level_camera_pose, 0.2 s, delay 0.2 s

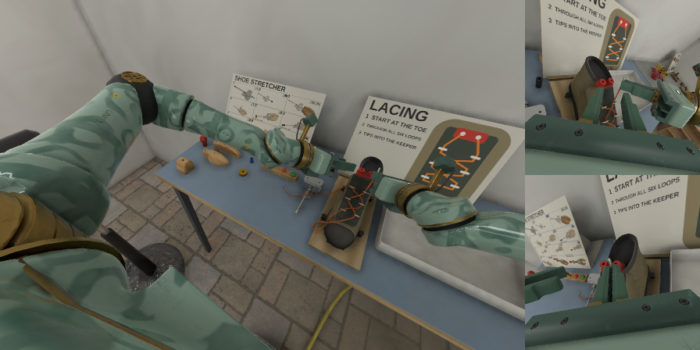R 307 375 355, 1 44 90, 97 22 -12, 3. L 219 352 377, 92 36 14, 27 -37 -89, 30. Base. Camera 573, 0 72 69, 100 0 0
R577594339501544590597522488003 L555588344592536514527463411030 B500500500

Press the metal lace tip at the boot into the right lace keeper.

R580589340474537589593533514000 L572582343593534514527464411030
